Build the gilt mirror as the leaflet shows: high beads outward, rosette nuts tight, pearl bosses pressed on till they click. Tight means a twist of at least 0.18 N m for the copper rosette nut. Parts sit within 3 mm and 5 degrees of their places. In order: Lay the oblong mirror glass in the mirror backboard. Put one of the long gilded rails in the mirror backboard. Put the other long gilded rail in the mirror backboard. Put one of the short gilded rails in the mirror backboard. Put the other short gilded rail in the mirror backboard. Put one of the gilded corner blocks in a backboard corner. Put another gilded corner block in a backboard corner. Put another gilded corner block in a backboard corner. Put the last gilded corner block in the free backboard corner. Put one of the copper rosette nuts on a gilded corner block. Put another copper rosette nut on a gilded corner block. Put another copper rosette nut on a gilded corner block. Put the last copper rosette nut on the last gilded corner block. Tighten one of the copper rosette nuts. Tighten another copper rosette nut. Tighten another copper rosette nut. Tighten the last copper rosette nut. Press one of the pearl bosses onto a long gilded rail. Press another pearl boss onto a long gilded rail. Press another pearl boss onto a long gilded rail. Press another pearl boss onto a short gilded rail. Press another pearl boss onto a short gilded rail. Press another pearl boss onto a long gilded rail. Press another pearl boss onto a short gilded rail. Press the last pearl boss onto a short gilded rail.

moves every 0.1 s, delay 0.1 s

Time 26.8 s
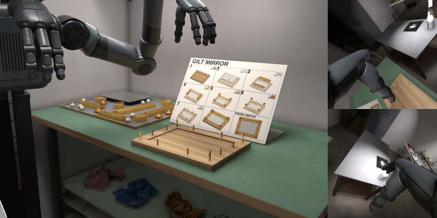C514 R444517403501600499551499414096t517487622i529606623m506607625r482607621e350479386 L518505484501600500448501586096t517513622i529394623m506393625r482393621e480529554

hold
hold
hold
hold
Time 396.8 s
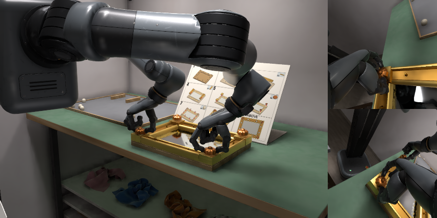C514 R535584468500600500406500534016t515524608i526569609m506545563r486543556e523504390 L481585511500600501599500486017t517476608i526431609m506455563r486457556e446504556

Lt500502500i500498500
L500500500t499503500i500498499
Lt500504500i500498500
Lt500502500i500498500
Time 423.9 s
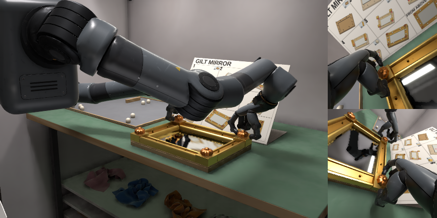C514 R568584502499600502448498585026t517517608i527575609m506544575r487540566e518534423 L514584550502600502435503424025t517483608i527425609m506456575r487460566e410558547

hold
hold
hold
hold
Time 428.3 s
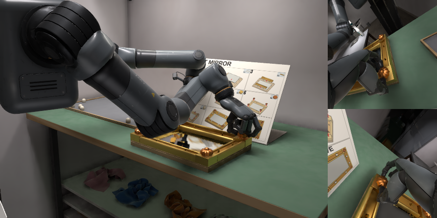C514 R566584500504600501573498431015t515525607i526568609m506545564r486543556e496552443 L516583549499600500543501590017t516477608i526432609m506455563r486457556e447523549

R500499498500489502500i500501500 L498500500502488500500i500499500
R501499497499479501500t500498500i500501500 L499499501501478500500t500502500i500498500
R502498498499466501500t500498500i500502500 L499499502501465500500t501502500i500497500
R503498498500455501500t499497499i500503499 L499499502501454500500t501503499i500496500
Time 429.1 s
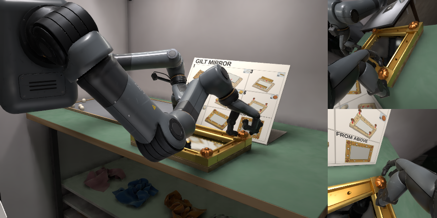C514 R567583500502600501599498512026t515517608i526574609m506544567r487541560e499558419 L516583549499600502457498590026t517483607i527425609m506456568r487458559e421533564

R501500501501449501500t501501500m500499505r500500504 L498500503500449499500r500501505
R501500501501449500500r500500503 L498499502500449498500m500500503r500501504
R501500502501449500500m500500502 L498499500500449498500e476523491
R501500502501449501500 L498499500501449498500
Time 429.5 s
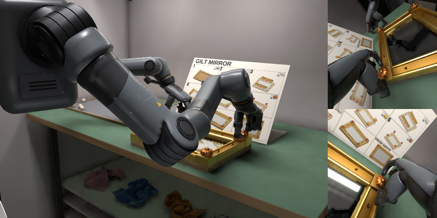C514 R568583500501600501562498578026t517517608i527575609m506543574r487540566e505553406 L515583550499600501406499535026t517483608i527425609m506457574r487460566e404538566

R500499502501449501500 L499499500501449498500
R500499502501450501500 L499499499501449498500
R499501503501449501500 L498500499501449499500
R498501503501452501500 L499500499501452499500
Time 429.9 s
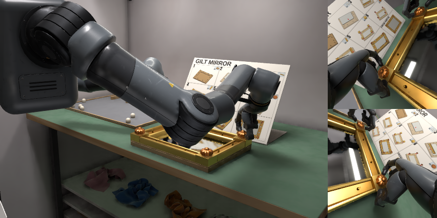C514 R568583501500600501491499600026t517517608i527575609m506544575r487540567e514541410 L514584550500600501408500461026t517483608i527425609m506457575r487460566e403550558

R498499502501471501500 L500500499501470499500
R499499501500490501500 L500499499
R499499500 L499498499501498499500
hold
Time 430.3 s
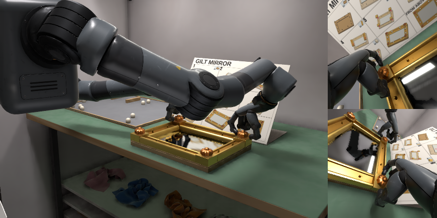C514 R568584502499600502448498585026t517517608i527575609m506544575r487540567e518533423 L514584550500600502435502424026t517483608i527425609m506457575r487460566e410555550

hold
hold
R500501500 L501500500
R500501499 L501499500
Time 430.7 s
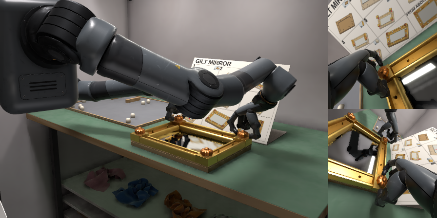C514 R567583502499600501448498585026t517517608i527575609m506544575r487540567e518533423 L513584550501600502435502424026t517483608i527425609m506457575r487460566e410556550

hold
hold
hold
Rt500506500i499494500 L500500500t500494500i499506500
Rt500512500i499489500 Lt500489500i499511500
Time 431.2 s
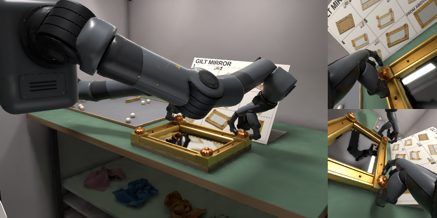C514 R567584502499600501448498585026t517517608i527575609m506544575r487540567e518533423 L514584550501600502435502424026t517483608i527425609m506457575r487460566e410555550

Rt500502499i500498499 Lt501498500i500502499
R500500499500502499500t501504498i500495496m500500497r500500498 L500500500500502500500t501495498i500505497m500500498r500500498
R501500498500510500500t501509496i499489494r500500497 L501500500500510500500t501489496i499511494m500500497r500500497
R501499498500521500500t502514496i499486494m500500497r500500497 L501499500500521500500t501484495i499514494m500500497r500500497
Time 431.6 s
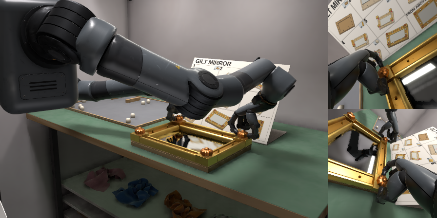C514 R567584502499600501449498586018t517523607i526571609m506544574r487540566e518533423 L514584550501600502434502425018t517477607i526430608m506457574r487460566e410555550

R501499498500534500500t502511497m500500497r500500497 L501499500500534500500m500500497r500500497e480485520
R502499497500545500500t502514496i499483494m500500497r500500497 L502499500500545500500t502483494i499516493m500500497r500500497
R502499497501550500500m500500497r500500497e482525467 L502500500500550500500m500500497r500500497
R501499497501551499500i499483493m500500497r500500497 L502500499500550499500m500500497r500500497
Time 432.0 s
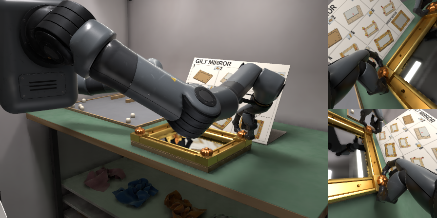C514 R567584501499600501495499600014t517526607i526570608m506544570r487540562e514541409 L514584550500600502406501465015t516476607i526431608m506457570r487460562e403549558

R502499498501551499500t503514495m500500497 L502500499499550500500m500500497
R502499498501550500500m500500497r500501497 L502500498499551500500m500500497r500499498
R501499498500550500500 L502500498500551500500
R500499498500550499500t503516494m500501498 L502500497500550500500t504484494m500499498r500499498
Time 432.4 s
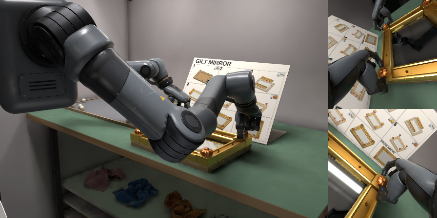C514 R567584501500600502566498575014t517525607i526568609m506544566r487541559e506551405 L515584550501600501408500539015t516475607i526431609m506456566r487460559e405537567

R500500498500551499500i499485493m500501498r500501499 L502500496499550501500
R500500498500551500500 L501500496499550501500
R500500498499550500500 L501500495500551500500m500499499r500498499
R500500498499550500500 L500501495500551501500
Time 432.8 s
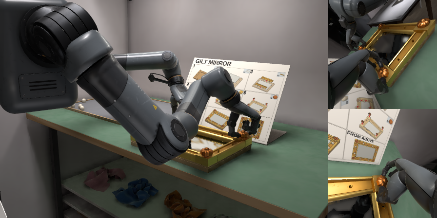C514 R566584500501600503600499508015t516525607i526568608m506545564r487542557e499558418 L516584550500600501461499592016t516475607i526431609m506455564r487459557e422531564

R500500498499551500500 L500501495500550501500
R499500499499547500500e498481547 L499500496501546501500
R499500499499529500500t504516494i499487494r500501500 L499500497501529501500
hold
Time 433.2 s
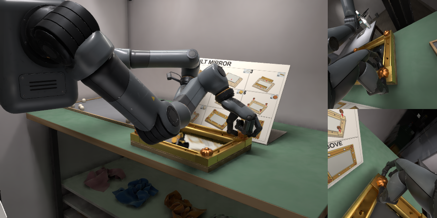C514 R566584500502600501579499438015t515524607i526567608m506545564r486542557e497553439 L516584549500600501534499594017t517476607i526432608m506455564r486457556e443524553

hold
L500500498501500500500
R500500499500500500500 L500499499500500500500
hold
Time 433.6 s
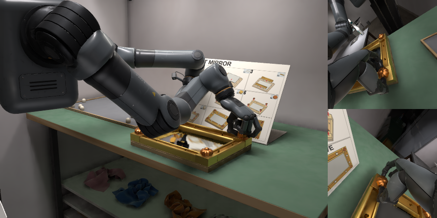C514 R566584500503600501573499432015t515524607i526567608m506545564r486543557e496551442 L516584549500600501542499591017t517476608i526432609m506455564r486457556e446523550

hold
hold
R500500499500500500500 L500499499500500500500
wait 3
Rt505514495i499488494 Li499515494
Rt502507498i499494498 L500500498501500500500t501492497i499507497
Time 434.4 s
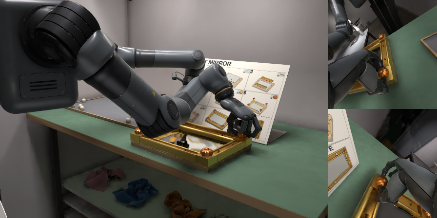C514 R565584500503600501573498431015t515525607i526568608m506545564r486543557e496551442 L516583549500600500542500591017t517476608i526432609m506455564r486457556e446523550

R500499499500498501500t499500500i500499500 L500500498502498500500t500501500i500500499
R501499498500490501500t500499500i500501500 L500499499501489500500i500499500
R502499497500479501500t500498500 L500499499500478500500t500502500i500498500
R503498497500465501500t500498499i500502499 L500499500500466500500t500502500i500498500
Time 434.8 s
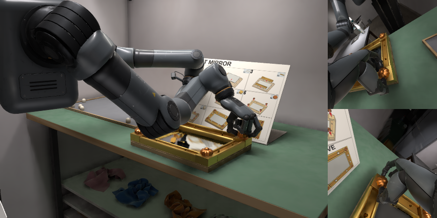C514 R566584500503600501577498436017t515523608i526569609m506545564r486543557e497552440 L516583549500600501536499593018t517478608i526431609m506455564r486457556e444524552

R503498498500454500500t499497499i500503500 L500499502501455500500t500503500i500496500
R502498498500450500500t500495500i500505500m500499505r500498504e507508450 L499499503500450500500t501505499i500495500m500501505r500502504e449515527
R502499498500449500500t501495500m500498507r500499505 L498499502500449500500t501505500m500500506r500503506
R502500500501449501500t502497500m500499507r500499505 L498500502500449499500t501502500m500500506r500502507
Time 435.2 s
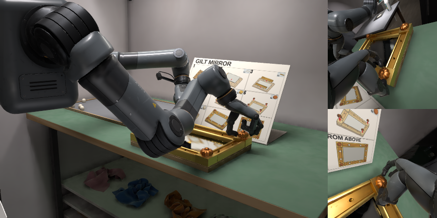C514 R567583500502600501600498493023t515519607i526572609m506544565r486543558e499557423 L516583549500600502475498597024t517481608i526427609m506455565r486457557e427530562

R501500501501449501500t501500500m500500506r500499505 L499501503500449499500m500500505r500501506
R501499502501449500500r500499504 L498500503500449499500t500499500m500501505r500500504
R501499502501449500500t500501500m500501503r500499504 L498500502500449498500t500499500r500500503
R501499502501449501500 L498500501500449498500
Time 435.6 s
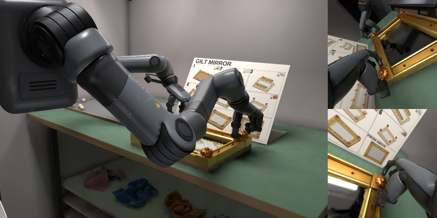C514 R568583500501600501576499565026t517517608i527575609m506543573r487541565e503554407 L515583550499600502415498552027t517483608i527425609m506456573r487460565e408534568

R501499502501449501500m500500501 L498500500500450499500m500500501e488528485
R501499502501449501500 L498500500500449499500
R500499502501449501500 L498501500501449499500
R499499503502449501500 L498501499501449499500
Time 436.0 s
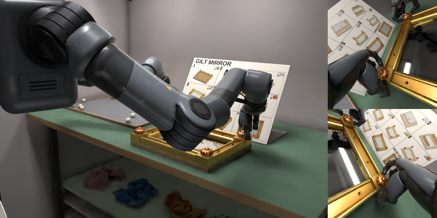C514 R568584501500600500510500600026t517517608i527575609m506544575r487540567e513543407 L514583550500600501402500479026t517483608i527425609m506456575r487460567e402545562

R498500503502453501500 L499502499501453499500
R498500502501471500500 L499502499502471500500
R499499501500490500500 L500500499502489500500
L499499500
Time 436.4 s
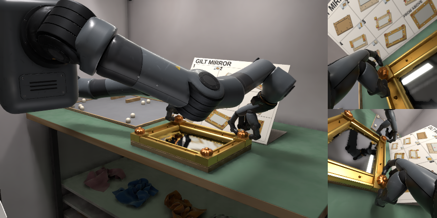C514 R567584502500600502449498586026t517517608i527575609m506544575r487540567e518533422 L514584550501600502433502426026t517483608i527425609m506456575r487460567e410554552

L499499499500500500500
hold
Rt501503500i500498500 Lt500497500i500503500
Rt500508500i499492500 Lt500491500i499508500
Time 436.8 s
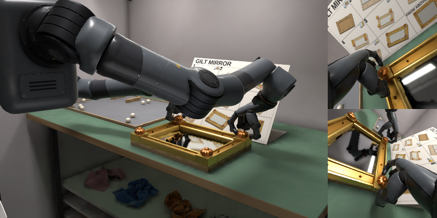C514 R567584501499600501448498585026t517517608i527575609m506544575r487540567e518533423 L514584549501600502435503424026t517483608i527425609m506456575r487460567e410554552

R499500500i500496500 L500500501t500493500i500504500
Rt500503499i500497499m500500499r500500499 Lt500496499i500503499m500500499r500500499
R501501499500501500500t501506498i500493496m500500497r500500497 L500500500500502500500t501492497i500508496m500500497r500500497
R501500499500510500500t502512496i499487494 L501500500500510500500t501485495i499514493
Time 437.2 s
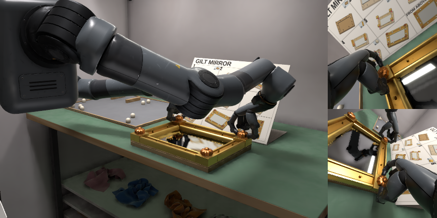C514 R567584502499600501448498585017t517524607i526571609m506544575r487540567e518533423 L514584550501600502435503424018t517477608i526429609m506456575r487460566e410554552

R501500499500521500500t502512496i499486494m500500497r500500497 L501499501500521500500i499514494m500500497r500500497e487490514
R502499498500534500500t502514495i499484494m500500497r500500497 L501499501500534500500t503483495i499515494m500500497r500500497
R502499497500545500500t502514496m500500497r500500497 L502499501500545500500i499516494m500500497r500500497
R502499497500550500500m500500497r500500497 L502500501500550500500t504483494m500500497r500500497
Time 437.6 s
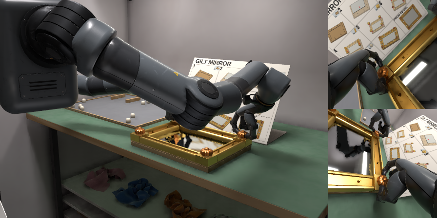C514 R567584501499600501477499597014t517526606i526570608m506544571r487540563e516538413 L514584550501600502415502448016t515476607i526431608m506456570r487460562e405550557

R502500498501550500500i499483493m500500497r500500497 L502500500500551500500m500500497r500500497
R502500498501549499500m500500497e480524490 L502500499499550500500
R501500498500549499500t503514494m500500497r500501498 L502501499499548500500m500500497r500499498
R501500498500550500500 L502501499500549500500
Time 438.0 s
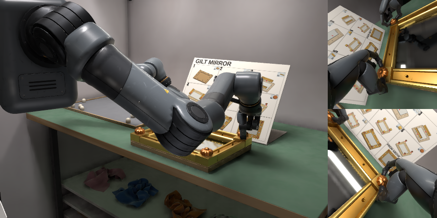C514 R567584501500600502549498587014t517526607i526569608m506544567r487540559e509548403 L515584550500600501402500521015t515475608i526431608m506456567r487460559e403538567

R501500498500550500500i499485493m500501498r500501498 L503500498500550500500
R501500498500550500500 L503500497499550500500m500499498r500499499
R500500498500550499500 L502500496499551500500
R500500499500550499500 L502501496499551501500
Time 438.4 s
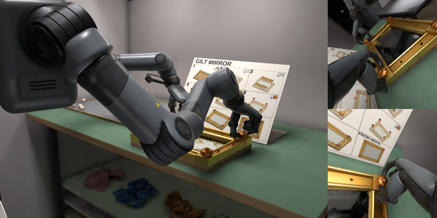C514 R567584500500600502596499529015t517525607i526568608m506545564r487542557e501556413 L515584550500600501442499581016t515475608i526431608m506456564r487458557e416531567

R500500499499550500500e495494547 L501501495500551501500
R500500499499550500500 L501501495500551500500
R500500499499548500500 L500501495500549501500
R500500499499531500500 L500500496500531501500t506483493r500499499
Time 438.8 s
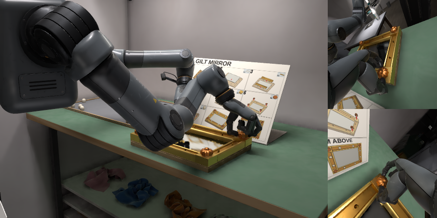C514 R566584500502600502589499454015t516525607i526568608m506545564r487542557e498555433 L516584549500600501515499599016t515476608i526431608m506455563r487458557e438525557

L500500497500512501500
R501500498500502500500 L500500497
hold
hold
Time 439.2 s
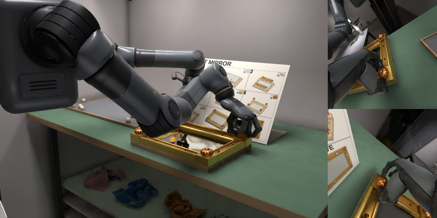C514 R565584500503600500573498431015t516525607i526568608m506545564r487542557e497551442 L516584549500600501542499591017t516476608i526432608m506455563r486457556e446522550

R500500499500500500500 L500499499
hold
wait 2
R500500499500500500500
hold
